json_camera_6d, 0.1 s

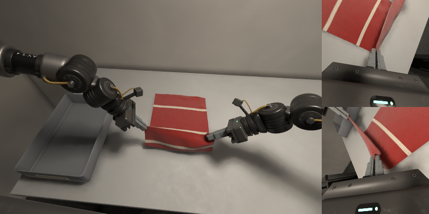R 189 111 580, -76 37 53, 46 -26 85, 3. L -69 75 590, 53 56 64, 12 70 -71, 3. Base. Head 8 50. Camera 622, 0 -64 -77
{"right": {"position": [0.189, 0.111, 0.580], "rotation": [-0.455, -0.890, -0.025, 0.460, -0.259, 0.849], "gripper": 0.003}, "left": {"position": [-0.069, 0.075, 0.590], "rotation": [0.842, -0.446, -0.304, 0.116, 0.699, -0.705], "gripper": 0.003}, "base": [0.000, 0.000, 0.000], "head": [0.141, 0.871]}

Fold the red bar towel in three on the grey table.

{"right": {"position": [0.192, 0.103, 0.597], "rotation": [-0.406, -0.908, 0.099, 0.498, -0.129, 0.858], "gripper": 0.000}, "left": {"position": [-0.066, 0.064, 0.611], "rotation": [0.842, -0.480, -0.248, 0.143, 0.640, -0.755], "gripper": 0.005}, "base": [0.000, 0.000, 0.000], "head": [0.142, 0.871]}
